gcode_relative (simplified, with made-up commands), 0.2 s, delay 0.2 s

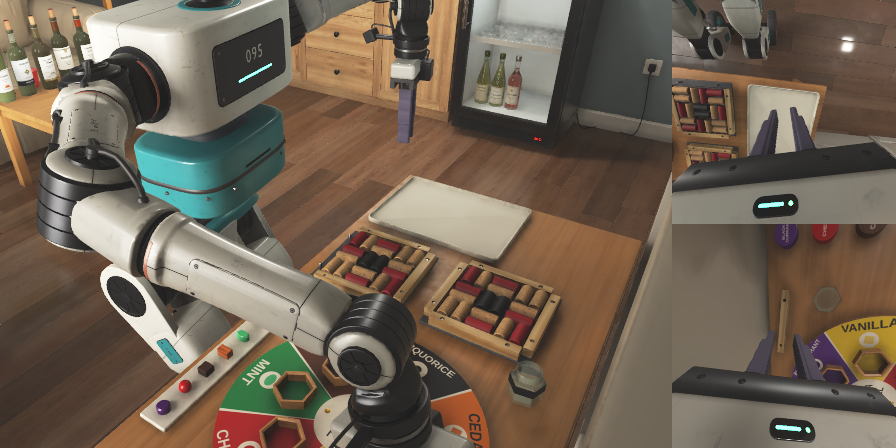R 641 -485 90, 30 -8 -95, -91 26 -32, 34. L 320 280 168, 0 0 -100, -14 99 0, 23. Base. Camera 688 -774 668, -38 75 -55, 89 45 -1

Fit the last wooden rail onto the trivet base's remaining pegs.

T1 G91 G1 X0.9 Y-1.4 Z-11.6
